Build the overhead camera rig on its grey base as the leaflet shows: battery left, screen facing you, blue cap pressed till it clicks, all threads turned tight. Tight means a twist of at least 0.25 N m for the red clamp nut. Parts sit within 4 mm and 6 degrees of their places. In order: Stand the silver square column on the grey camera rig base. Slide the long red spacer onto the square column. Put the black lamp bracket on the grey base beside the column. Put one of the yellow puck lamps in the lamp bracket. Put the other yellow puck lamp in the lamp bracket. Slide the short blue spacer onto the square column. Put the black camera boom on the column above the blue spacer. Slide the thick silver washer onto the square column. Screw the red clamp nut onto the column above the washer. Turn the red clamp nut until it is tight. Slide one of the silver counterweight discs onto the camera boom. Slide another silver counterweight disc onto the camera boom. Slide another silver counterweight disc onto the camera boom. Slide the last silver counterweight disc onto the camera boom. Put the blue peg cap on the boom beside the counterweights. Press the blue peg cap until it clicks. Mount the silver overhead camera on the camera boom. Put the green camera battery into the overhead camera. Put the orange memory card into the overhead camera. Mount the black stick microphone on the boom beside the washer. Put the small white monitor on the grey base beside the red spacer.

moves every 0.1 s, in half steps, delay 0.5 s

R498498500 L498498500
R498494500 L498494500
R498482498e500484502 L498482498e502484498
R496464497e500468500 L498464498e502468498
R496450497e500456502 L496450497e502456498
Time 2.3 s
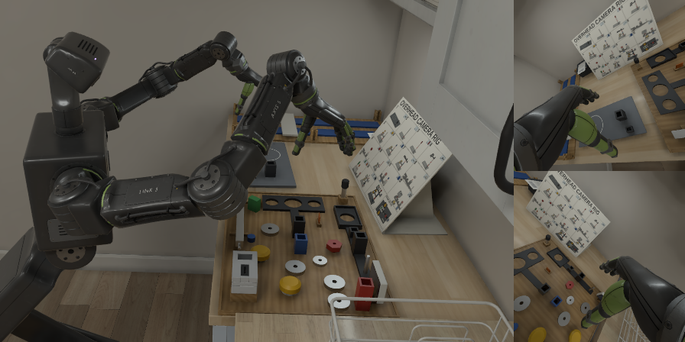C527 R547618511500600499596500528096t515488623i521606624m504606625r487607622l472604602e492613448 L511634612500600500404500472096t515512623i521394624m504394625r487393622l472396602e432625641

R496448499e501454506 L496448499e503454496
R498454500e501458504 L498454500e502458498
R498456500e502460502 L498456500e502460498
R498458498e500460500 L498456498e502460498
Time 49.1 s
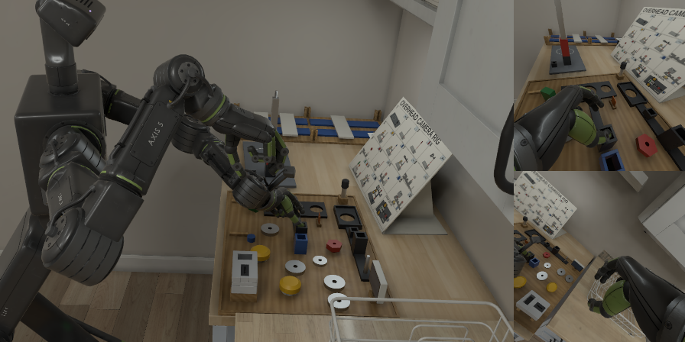C527 R510604454517598503597483519040t515519624i524574625m506574625r490540566l478539560e448608395 L543680535567574502503500400046t515484624i524423626m507423626r490460566l478461559e465638567

L497498520
L496498524
L496498524t500497500
L496498524
L497498520t499496500
L498498516
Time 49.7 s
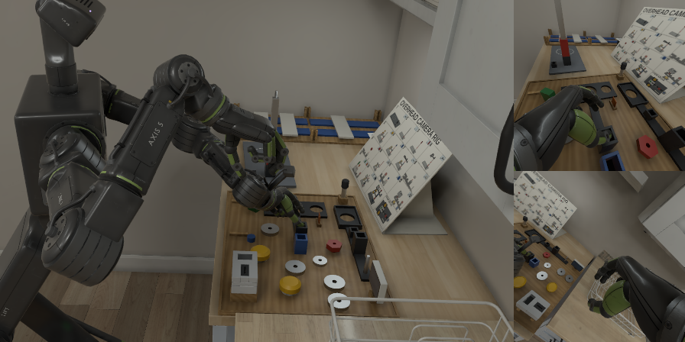C527 R510604453517598503597483519040t515519624i524574625m506574625r490540566l478539560e448608395 L543680536567574502503500400048t515486624i524423626m507423626r490460566l478461559e466638568

Lt499495500
L497492504
L498484502
L498476502t500497499
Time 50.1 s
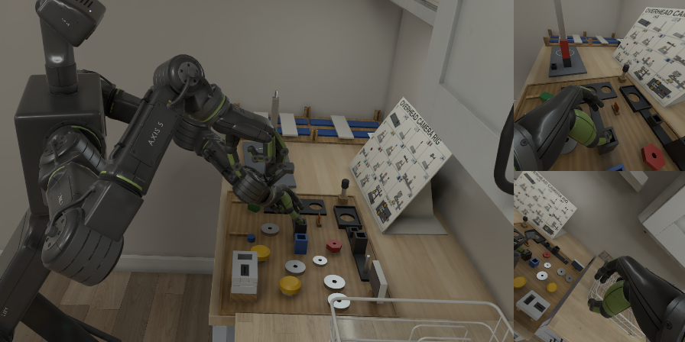C527 R510604454517598503597483519040t515519624i524574625m506574625r490540566l478539560e448608395 L543680540567574502503500400048t515486625i524423626m507423626r490460566l478461559e466638573

L496474497498500498500
L497480481499500496500t501500500
L497490467501500494500t501502501
L495494463501500492500
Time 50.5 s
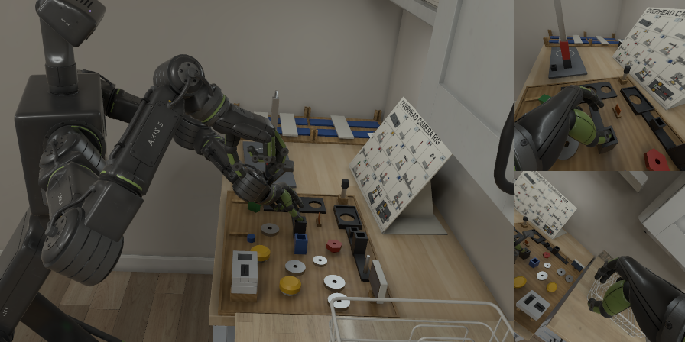C527 R510604454517598503597483519040t515519624i524574625m506574625r490540566l478539560e448608395 L543680542567574503503500400046t514484625i524423626m507423626r490460566l478461560e466638574

L497496469501500492500t500502500
L496496483
Le501492494
hold
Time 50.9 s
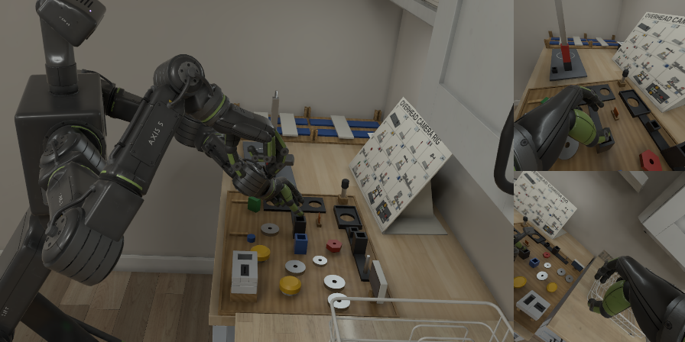C527 R510604454517598503597483519040t515519624i524574625m506574625r490540566l478539560e448608395 L543675540568573502503500400043t514481624i524423626m507423626r490460566l478461559e466637574

hold
L498512500500502502500
L498526500
L496532499
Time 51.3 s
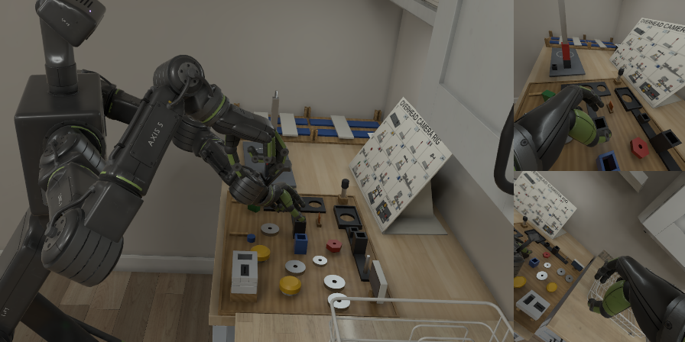C527 R510604453517598504597483519040t515519624i524574625m506574625r490540566l478539560e448608395 L543675534571570503503501400046t515484625i524423626m507423626r490460566l478461559e466637568

L496532501e487530490
L498528502e488528488
L498520502
L498508502
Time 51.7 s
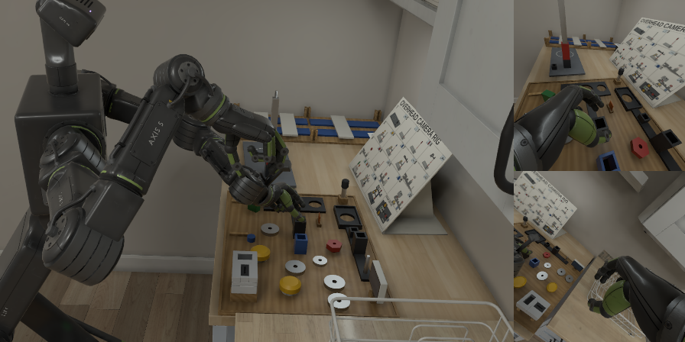C527 R510604454517598503597483519040t515519624i524574625m506574625r490540566l478539560e448608395 L543676534571570502503501400046t515484624i524423626m507423626r490460566l478461559e466637568

hold
hold
L496498501t500494500i500506500m500507500
Lt500488500i500512500m500513500
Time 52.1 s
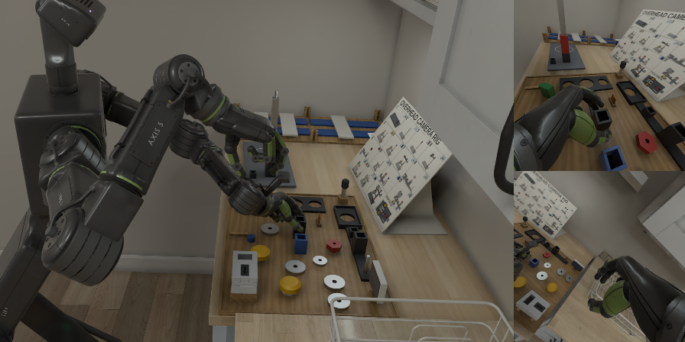C527 R510604454517598503597482519040t515519624i524574625m506574625r490540566l478539560e448608395 L543683534571571502502501400046t515484624i524423626m507423626r490460566l478461559e464642566

Lt500488500i500513500m500513500
Lt500489500i500506500m500506500
Lt500496499i499503499m500504498
Lt501484495i498508497m499509496r500499498l500500498
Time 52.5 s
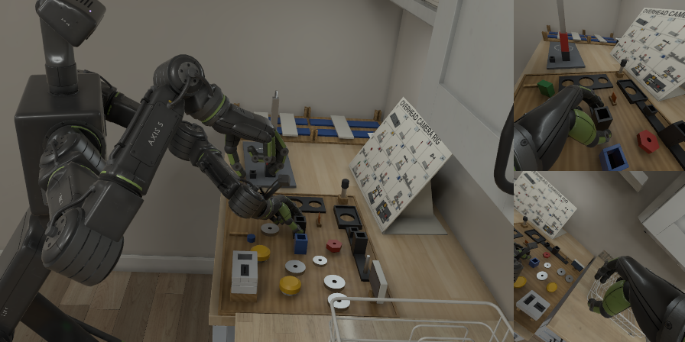C527 R510604454517598503597483519040t515519624i524574625m506574625r490540566l478539560e448608395 L543684534571570502502501400043t515483625i524424626m507425626r490460566l478461559e464643566

Lt503473490i498514495m499514493r500500497l501500497
Lt503469488i498516495m499516493r500500497
L498494502t503469488i498516495m499516493r500500497l501499497
L498480502r500500497
L498464502r500500497l500500498
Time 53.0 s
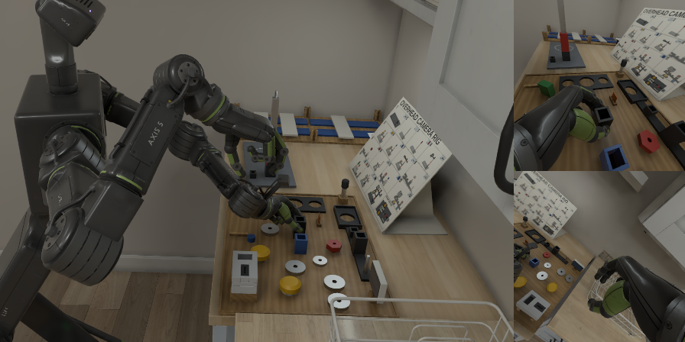C527 R510604454517598503597482519040t515519624i524574625m506574625r490540566l478539560e448608395 L543684534571570502502501400027t515475625i524433626m507433626r490460566l478461559e464643566

L496448501r500500497l500500498
L495440503
L495442503500500500500t501471489i498519494m500517493r500499497l500499498
L498454502
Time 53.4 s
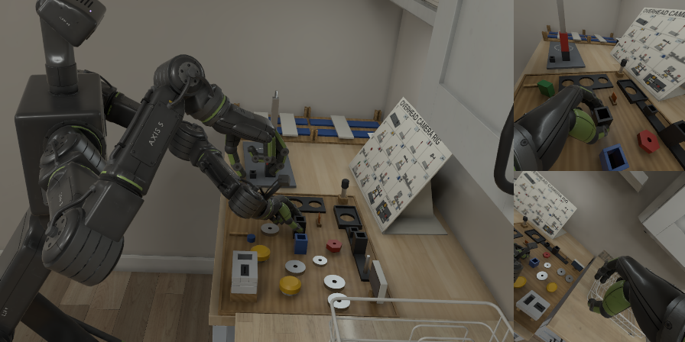C527 R511604454517598503597483519040t515519624i524574625m506574625r490540566l478539560e448608395 L543685534571571502502501400025t515474624i523434625m506434625r490460562l479460556e464643566

L498474502t496472489m500515493l500499498
L498488502
Lr500499499l500499499
Lt495472489
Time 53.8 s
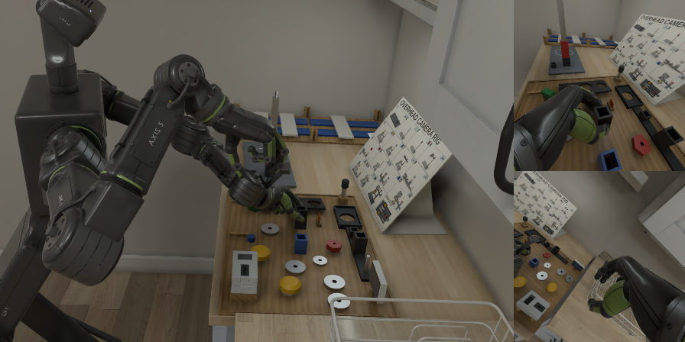C527 R511604454517598503597483519040t515519624i524574625m506574625r490540566l478539560e448608395 L543675534571571502502500400024t518472624i523432626m506434625r490460559l479460553e465639568

L496492501
L495468503t494472489r499498499e506478501
L495442507504500499500
L494418515e512448516
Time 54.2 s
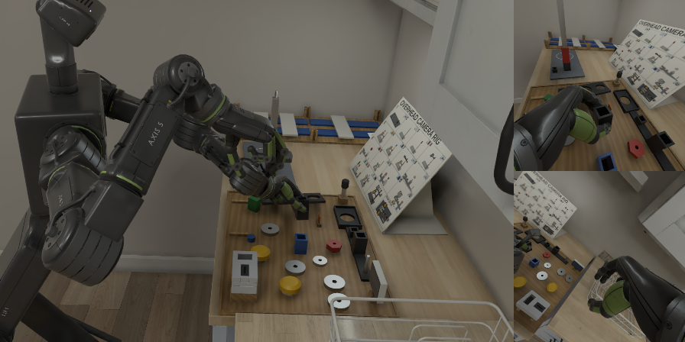C527 R510604454517598503597483519040t515519624i524574625m506574625r490540566l478539560e448608395 L543670534571571501502499400024t520473624i523432626m506435626r490459557l478459551e466637569

L491404523e515430522
L489396531504500501500e511412532
L489396533506500503500t495471490i499519494e508406529
L491398535508500503500e498406528
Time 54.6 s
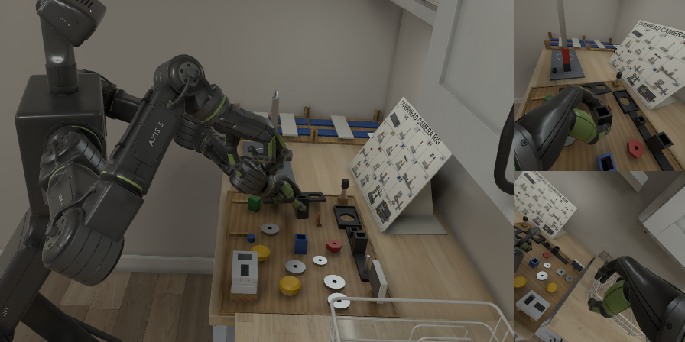C527 R511604454517598503597483519040t515519624i524574625m506574625r490540566l478539560e448608395 L543667534571571501502499400024t519473624i522432626m506435626r490458556l478458551e466635569

L490400539508500501500e494412525
L488398543508500501500e488412528
L487400545508500501500i499517494e482408526
L487404547508500501500e478418523
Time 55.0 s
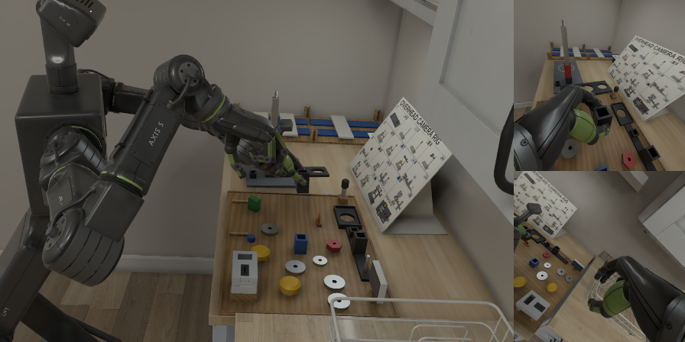C527 R510604454517598503597483519040t515519624i524574625m506574625r490540566l478539560e448608395 L541645539571570502502501400025t517473624i522433626m507435626r490457555l478458551e469616577

L486404551508500501500e476430525
L486406554508500503500e472434526
L486410556510500501500e466432525
L483412562510498501500t501470489i497515495e460428526
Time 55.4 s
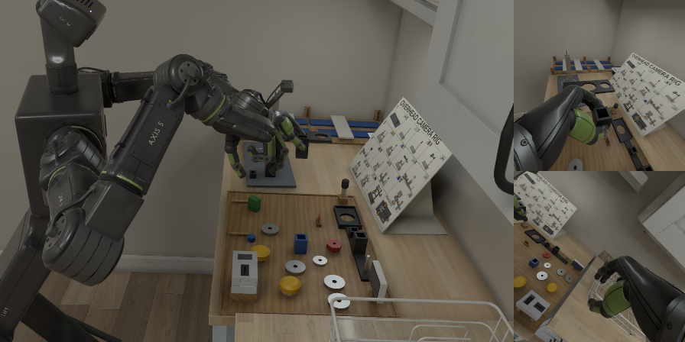C527 R511603453517598504597482519040t515519624i524574625m506574625r490540566l478539560e448608395 L540626546570571504502504400025t514474624i523434626m507434626r490457555l478458551e468601583

L482416566510498501500e457438530
L481420572508500501500e460454537
L480430578508500501500t502470489e456456538
L479440586508500501500e455462544
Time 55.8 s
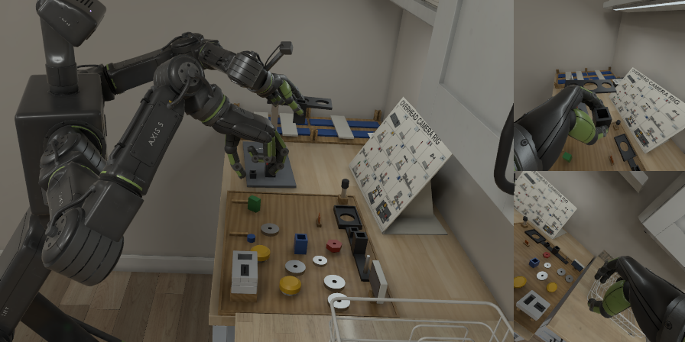C527 R510604454517598503597483519040t515519624i524574625m506574625r490540566l478539560e448608395 L538606557569572507502508400025t512474624i525434626m507434626r490457555l478458551e463585589

L476452591508500501500e458478552
L475472597508500501500e461494561
L475492599508500501500e462506567
L478518596508500501500t503470490i498517494m499516493e466518568
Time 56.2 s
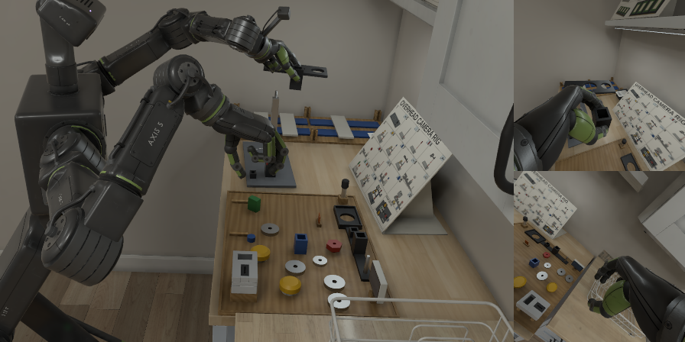C527 R510604453517598504597483519040t515519624i524574625m506574625r490540566l478539560e448608395 L534587573568573511502514401025t512474624i524434626m507434626r490457555l478458551e451569599

L479542590508500501500e468528568
L480562578e470536562
L482572564504498501500e476538555
L487578549e483538544
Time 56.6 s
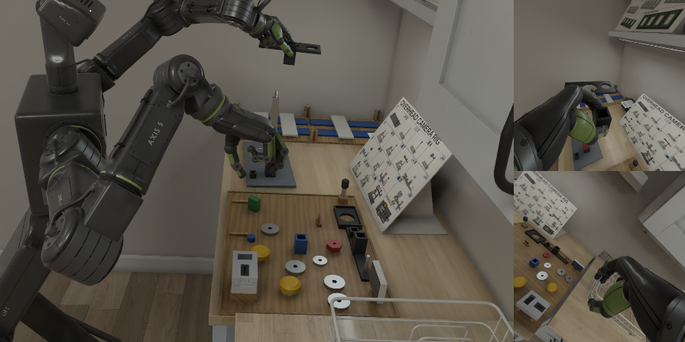C527 R510604454517598503597483519040t515519624i524574625m506574625r490540566l478539560e448608395 L530579591567573514502518402025t513474624i524434626m507434626r490457555l478458551e444567609

L489574535e489536535
L491564521e495530521
L495546509e500522512
L496524501e501510504
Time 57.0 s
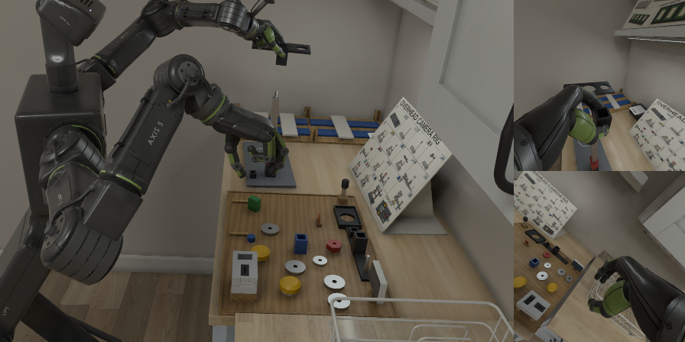C527 R511604454517598503597483519040t515519624i524574625m506574625r490540566l478539560e448608395 L526588610566573517501521402025t515474624i524433626m507435626r490457555l478458551e436572624

hold
hold
hold
hold
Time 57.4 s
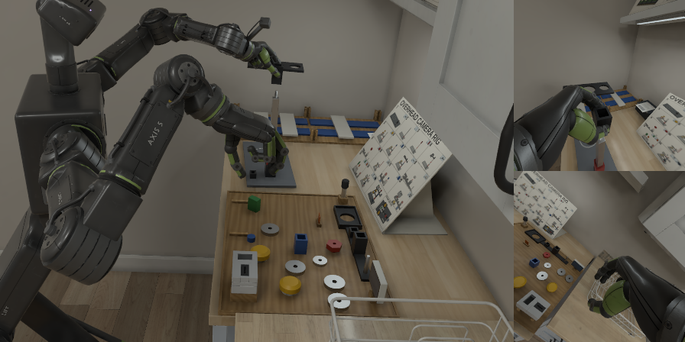C527 R511604454517598503597483519040t515519624i524574625m506574625r490540566l478539560e448608395 L524605618566573517502522402025t516474624i524433626m507435626r490457555l478458551e434580632

hold
L498498502502496498500
L500500502499488496500t499470489
L500504502499484496500
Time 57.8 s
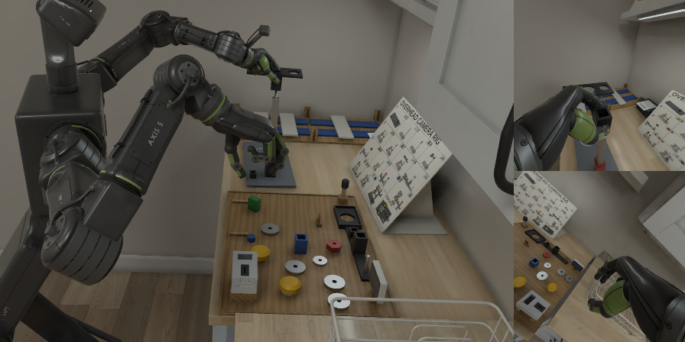C527 R510604454517598503597483519040t515519624i524574625m506574625r490540566l478539560e448608395 L524608618566573518502522402025t516474624i524433626m507435626r490457555l478458551e434582633

L498506500
L496508499502498498500
L496508501
L496508501
